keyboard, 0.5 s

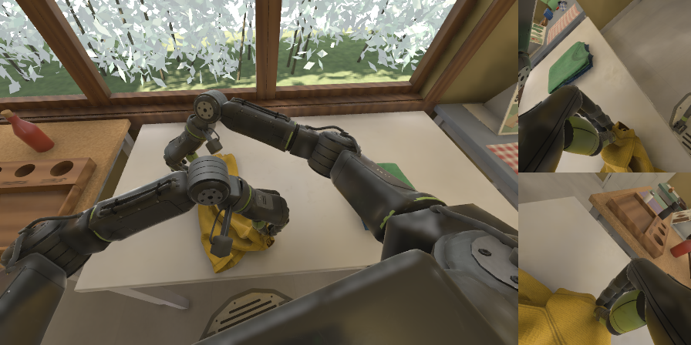R -205 475 360, -1 100 0, -94 -1 -33, 0, tips 14 33 124, 17 47 124, 4 46 124, -13 47 122, -27 49 109. L 24 471 191, 1 100 0, -100 1 -9, 0, tips 15 -37 125, 21 -52 126, 5 -52 126, -12 -48 122, -28 -49 109. Base. Head -20 52. Camera 546, 0 79 61, 100 0 0

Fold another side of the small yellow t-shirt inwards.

R> d2 r48 w18 i2 e2 j2 L> a32 r28 s1
